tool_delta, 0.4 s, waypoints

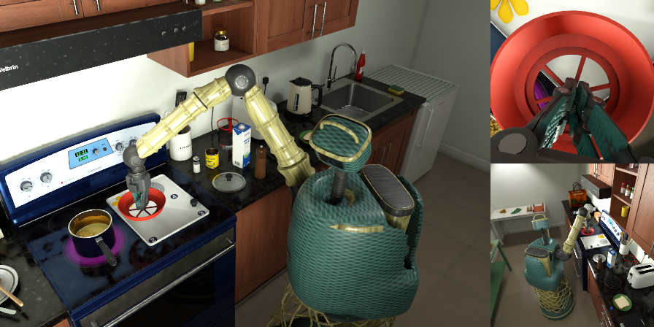R -394 1086 1281, 0 100 0, 96 0 -29, 4. Base. Camera 1224, 1 57 82, 100 -2 0

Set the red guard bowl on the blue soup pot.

R393468462500500500496 B500500500
